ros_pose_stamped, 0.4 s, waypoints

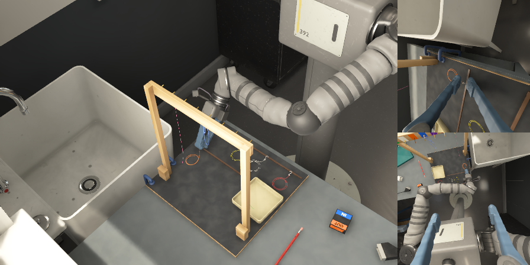R 316 -125 1396, 0 0 -100, 0 -100 0, 124. L 485 -180 810, 62 1 -79, -79 -1 -62, 15. Camera 1148 590 2097, -41 -49 -77, -69 72 -8
right_pose: {position: {x: 0.3162, y: -0.1255, z: 1.3960}, orientation: {x: -1.000, y: 0.001, z: 0.000, w: 0.001}}
right_gripper: {position: 0.1240}
left_pose: {position: {x: 0.4849, y: -0.1801, z: 0.8105}, orientation: {x: -0.674, y: 0.663, z: -0.227, w: 0.234}}
left_gripper: {position: 0.0150}

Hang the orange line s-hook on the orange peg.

right_pose: {position: {x: 0.3164, y: -0.1255, z: 1.3960}, orientation: {x: -1.000, y: 0.001, z: 0.000, w: 0.001}}
left_pose: {position: {x: 0.4849, y: -0.1801, z: 0.8065}, orientation: {x: -0.671, y: 0.665, z: -0.230, w: 0.234}}
